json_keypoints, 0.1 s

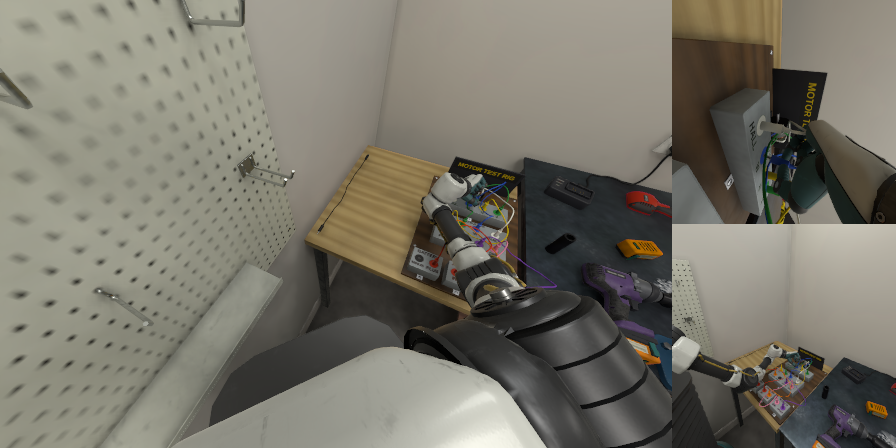R 376 -703 74, -48 -65 -59, 79 -61 4, 0, tips 17 35 106, 19 56 108, 7 45 63, -10 43 56, -22 42 51. Base. Head -22 53. Camera 62 -33 666, 55 -22 -81, -37 -93 0
{"arm": {"points": [433.2, -624.9, 144.4, 367.9, -697.0, 73.4, 383.7, -709.3, 74.2], "thumb": [17.3, 35.0, 105.9], "index": [18.6, 55.6, 107.8], "middle": [6.6, 44.7, 62.7], "ring": [-9.7, 43.2, 55.6], "little": [-22.0, 42.1, 50.7]}, "base": [0.0, 0.0, 0.000], "head": [-0.382, 0.931]}

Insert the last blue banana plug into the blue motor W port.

{"arm": {"points": [434.8, -623.2, 142.5, 369.6, -695.3, 71.4, 385.4, -707.6, 72.2], "thumb": [18.1, 42.9, 101.9], "index": [20.1, 47.6, 103.6], "middle": [6.6, 44.5, 62.8], "ring": [-9.8, 43.5, 55.5], "little": [-21.6, 41.9, 51.2]}, "base": [0.2, -0.1, 0.000]}
